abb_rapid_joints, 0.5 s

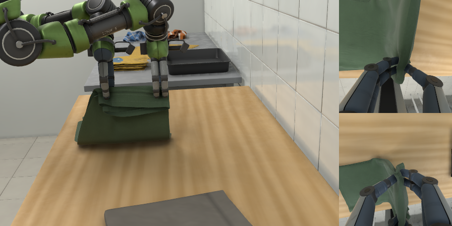R joints -12 6 99 30 -91 115, 497 -95 167, -1 -13 -99, -16 -98 13, 5, tips 0 -4 144, 12 18 147, -12 19 146. L joints -33 -6 109 44 -82 115, 354 -64 169, -2 -14 -99, -16 -98 14, 4, tips 0 22 144, 12 0 145, -12 2 146. Torso joints 755. Base. Camera 278 -1285 500, 19 93 -31, 98 -21 -5
T_ROB_R: MoveAbsJ [-12.0,5.7,99.1,29.7,-91.3,115.2], vmax, fine, tool0;
T_ROB_R: g_MoveTo 5.1;
T_ROB_R: Set_thumb [0.0,-3.8,143.7];
T_ROB_R: Set_index [11.5,17.6,146.8];
T_ROB_R: Set_middle [-11.5,19.4,146.0];
T_ROB_L: MoveAbsJ [-32.6,-5.8,108.8,43.6,-82.0,115.1], vmax, fine, tool0;
T_ROB_L: g_MoveTo 3.7;
T_ROB_L: Set_thumb [0.0,22.0,143.7];
T_ROB_L: Set_index [11.5,0.5,145.2];
T_ROB_L: Set_middle [-11.5,1.9,145.6];
Set_torso [755.2];
Set_base [0.0,0.0,0.0];

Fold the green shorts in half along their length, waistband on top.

T_ROB_R: MoveAbsJ [-12.5,6.0,98.8,29.5,-91.2,115.5], vmax, fine, tool0;
T_ROB_R: g_MoveTo 0.0;
T_ROB_R: Set_thumb [0.0,8.7,137.2];
T_ROB_R: Set_index [11.5,4.2,142.2];
T_ROB_R: Set_middle [-11.5,8.7,142.7];
T_ROB_L: MoveAbsJ [-32.1,-5.8,108.9,43.9,-82.3,114.8], vmax, fine, tool0;
T_ROB_L: g_MoveTo 0.0;
T_ROB_L: Set_thumb [0.0,9.5,139.7];
T_ROB_L: Set_index [11.5,9.7,141.0];
T_ROB_L: Set_middle [-11.5,12.0,140.5];
Set_base [2.2,10.4,0.0];
